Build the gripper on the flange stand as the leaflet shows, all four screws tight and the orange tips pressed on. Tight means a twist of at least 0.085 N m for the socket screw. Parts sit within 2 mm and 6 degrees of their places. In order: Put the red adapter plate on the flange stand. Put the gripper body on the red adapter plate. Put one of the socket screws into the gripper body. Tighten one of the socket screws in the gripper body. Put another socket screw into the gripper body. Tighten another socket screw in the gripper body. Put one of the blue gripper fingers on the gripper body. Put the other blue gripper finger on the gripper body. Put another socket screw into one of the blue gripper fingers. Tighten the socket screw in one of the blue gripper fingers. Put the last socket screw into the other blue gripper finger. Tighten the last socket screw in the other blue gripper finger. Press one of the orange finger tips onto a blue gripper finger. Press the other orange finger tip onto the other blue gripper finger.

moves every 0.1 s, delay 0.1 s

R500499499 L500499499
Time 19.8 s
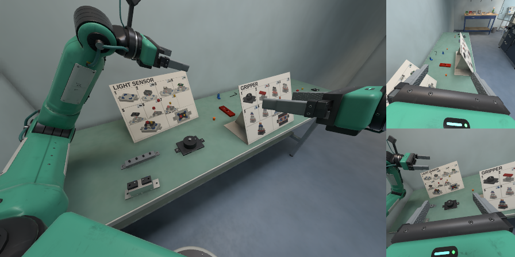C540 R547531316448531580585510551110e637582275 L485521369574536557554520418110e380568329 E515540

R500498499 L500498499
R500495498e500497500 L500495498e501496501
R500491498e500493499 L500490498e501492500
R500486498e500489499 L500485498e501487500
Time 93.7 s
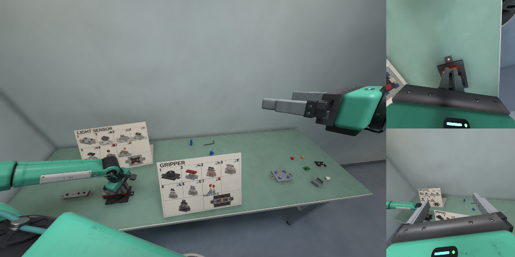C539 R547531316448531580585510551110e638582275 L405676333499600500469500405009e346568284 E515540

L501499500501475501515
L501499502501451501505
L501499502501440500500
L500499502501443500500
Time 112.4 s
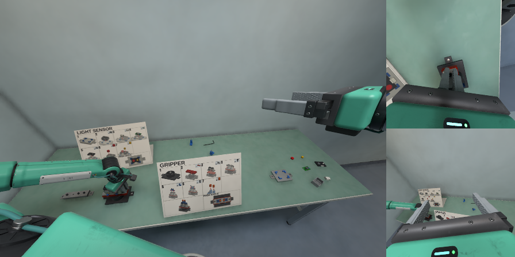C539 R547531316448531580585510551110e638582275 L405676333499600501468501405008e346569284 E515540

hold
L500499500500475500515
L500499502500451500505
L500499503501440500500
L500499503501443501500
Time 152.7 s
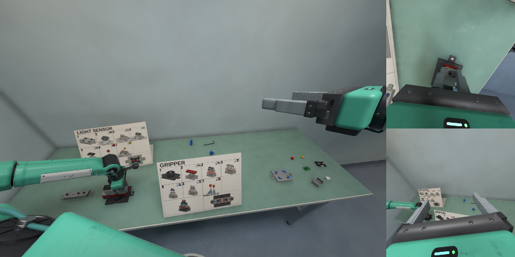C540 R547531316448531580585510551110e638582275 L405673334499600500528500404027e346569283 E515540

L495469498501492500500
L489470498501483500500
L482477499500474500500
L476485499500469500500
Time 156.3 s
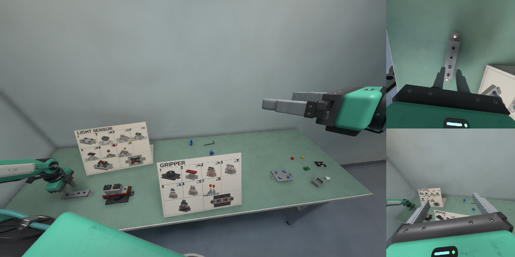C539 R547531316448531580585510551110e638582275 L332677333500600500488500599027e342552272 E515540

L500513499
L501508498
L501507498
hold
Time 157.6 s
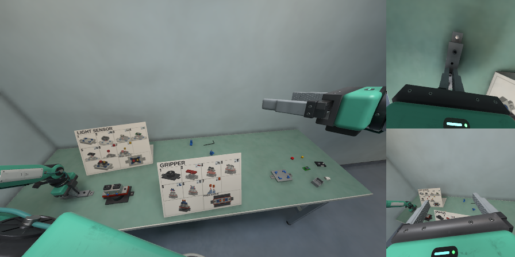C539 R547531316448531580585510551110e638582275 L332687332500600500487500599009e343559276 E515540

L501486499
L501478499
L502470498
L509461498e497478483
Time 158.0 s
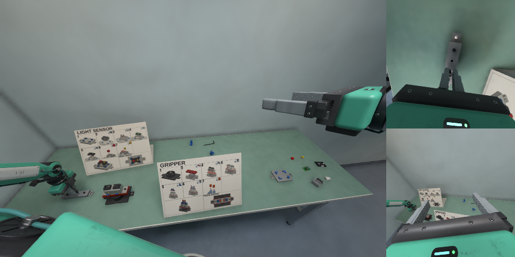C539 R547531316448531580585510551110e638582275 L332681332500600500487500599009e343555274 E515540

L519456498
L536461497
L551471496
L560480496
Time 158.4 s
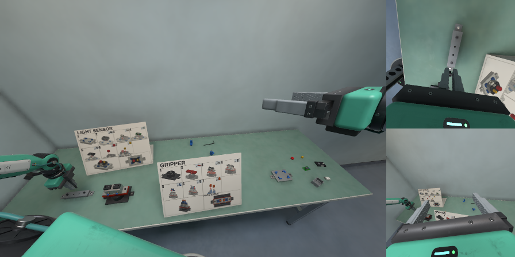C539 R547531316448531580585510551110e638582275 L343664332500600500487500599009e342545266 E515540

L561487496
L557495496
L551502496
L538513497
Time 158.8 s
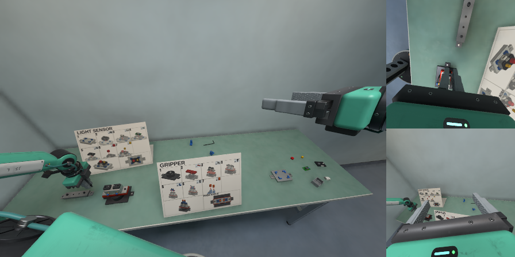C539 R547531316448531580585510551110e638582275 L366660331500600500487500599009e342542266 E515540

L524522497
L512522498
L504515498
L501506498
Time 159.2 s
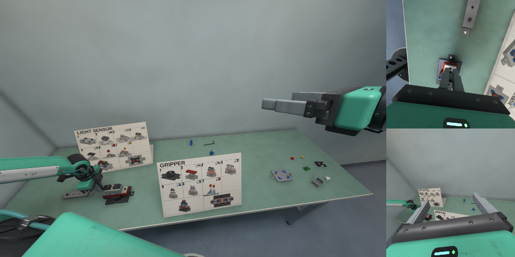C539 R547531316448531580585510551110e638582275 L375669330500600500487500599009e342549271 E515540

L500501499
hold
L501499499
hold
L501501499501500500500
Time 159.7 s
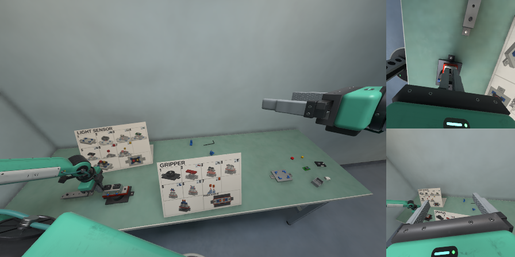C539 R547531316448531580585510551110e638582275 L375670330500600500487500599009e342550272 E515540

L501502499502500500500
L501503498
L501504498
L500504499
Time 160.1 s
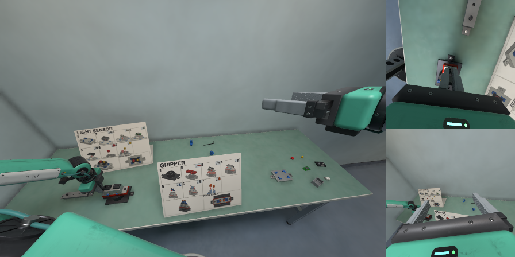C539 R547531316448531580585510551110e638582275 L376671330500600502487498599009e342551272 E515540

L500504499
L500503499
L501503499
L501502499
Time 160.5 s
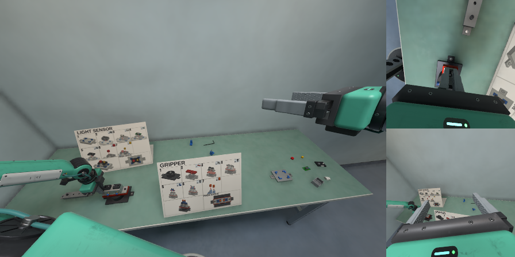C539 R547531316448531580585510551110e638582275 L375673330500600501487499599009e342552273 E515540

L501502499
L500503499
L501503499
hold
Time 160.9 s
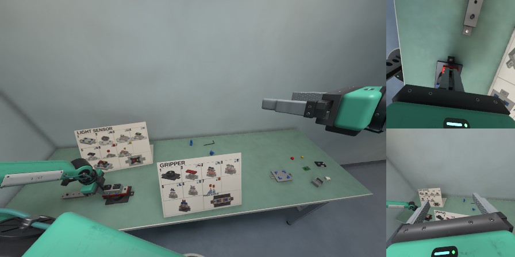C539 R547531316448531580585510551110e638582275 L375675330500600501487499599009e342553273 E515540

hold
L501501500500525500500
L501501501500546500500
L501501501500536500500
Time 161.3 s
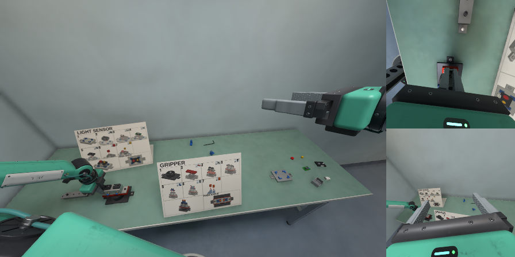C539 R547531316448531580585510551110e638582275 L375675331500600501510499600009e342553274 E515540

L501501499501514500500
L501501498501503500500
hold
L501501498500497500514
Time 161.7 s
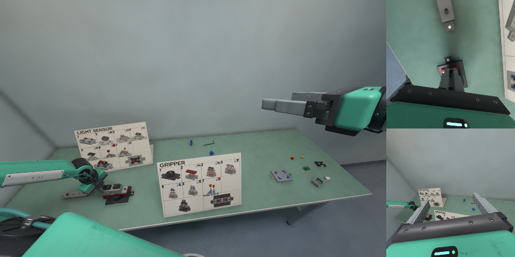C539 R547531316448531580585510551110e638582275 L375675331500600502531498595009e342553274 E515540

L500501497500476500505
L500501496500453500500
L501499495500441500500
L502499495500443500500
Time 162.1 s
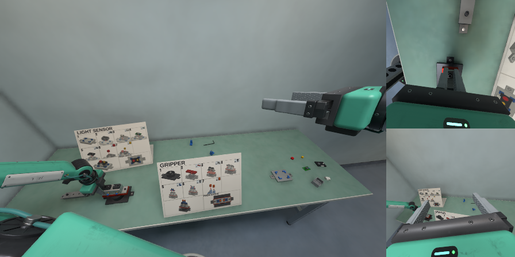C539 R547531316448531580585510551110e638582275 L375676330500600502487498599014e343554274 E515540

L502499497500463500500
L501499498
hold
L500498499500500500500
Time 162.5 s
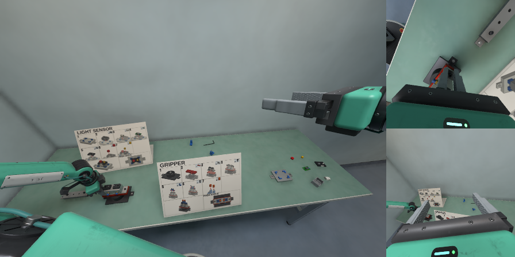C539 R547531316448531580585510551110e638582275 L376676329500600502446498584014e342553274 E515540

L501498499500504500486
L500499501500525500500
L500499502500547500500
L500499502500559500500
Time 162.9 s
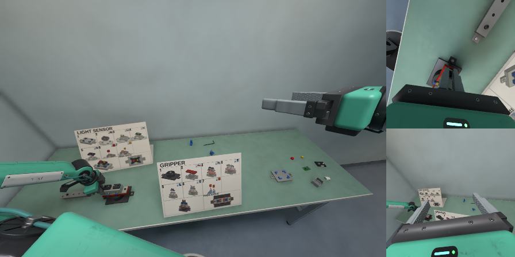C539 R547531316448531580585510551110e638582275 L375676330500600501467499594009e343553274 E515540

L501499502500557501500
L501499501500537501500
L501499499501514500500
hold
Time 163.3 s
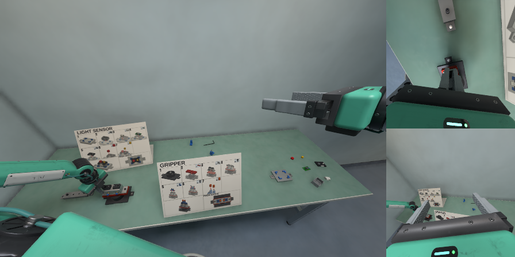C539 R547531316448531580585510551110e638582275 L375676331500600501531499595009e343554274 E515540

L501499499500500500500
L501499499
hold
L501499499500496500514
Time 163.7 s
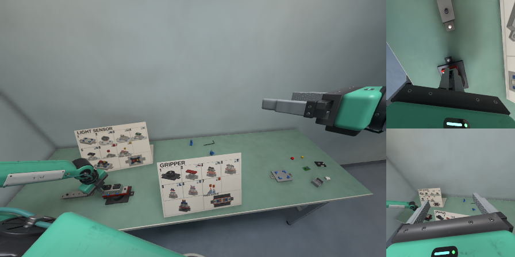C539 R547531316448531580585510551110e638582275 L375676331500600501531499595009e343554274 E515540

L501499498500475500505
Re500501500 L501498497500452500500e499502497
L501498495500441500500
L501498496501443500500
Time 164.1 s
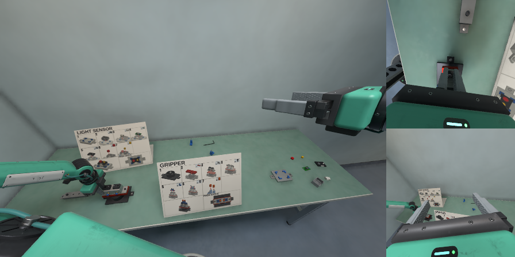C539 R547531316448531580585510551110e638582275 L376675330500600501486499599014e342554274 E515540

L501499496500463500500
L501499498500485500500
hold
hold
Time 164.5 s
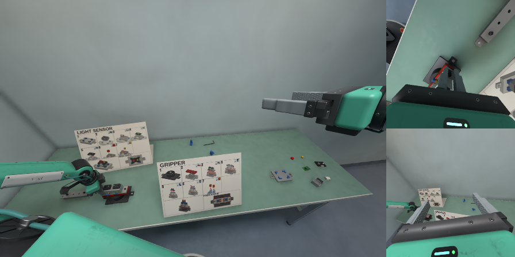C539 R547531316448531580585510551110e638582275 L376675330500600501445499583014e342554273 E515540

L500499500500526500486
L500499501500550500500
L500499503500561500500
L501499503500558500500
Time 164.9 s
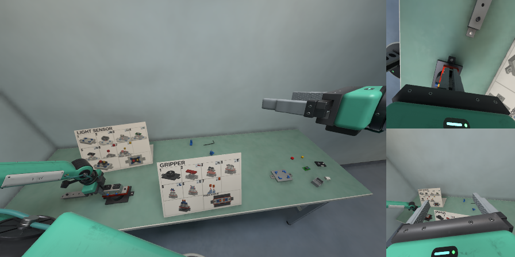C539 R547531316448531580585510551110e638582275 L375675330500600501487499599008e342554273 E515540

L501499501501538500500
hold
hold
hold
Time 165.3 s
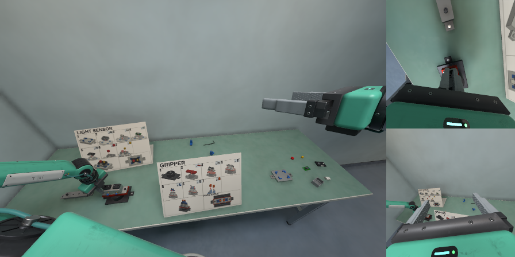C539 R547531316448531580585510551110e638582275 L376675331500600502532498595008e342554274 E515540

L501499497500475500514
L501499495500450500505
L501499495500440500500
L502499495500443500500
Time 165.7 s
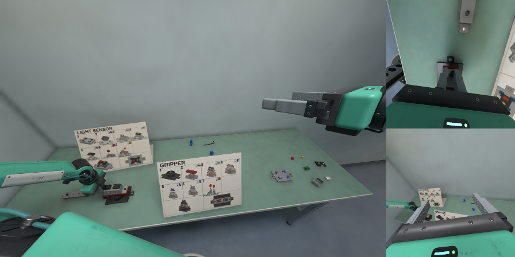C539 R547531316448531580585510551110e638582275 L376675330500600502486498599013e343554274 E515540

L502499497500463500500
hold
hold
L501499499500500500500
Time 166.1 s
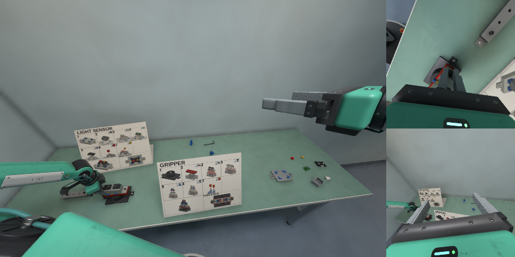C539 R547531316448531580585510551110e638582275 L376675329500600501446499584013e342553274 E515540

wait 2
L500499501500525500487
L500499502500549500500
L500499502500560500500
L500499502500557500500
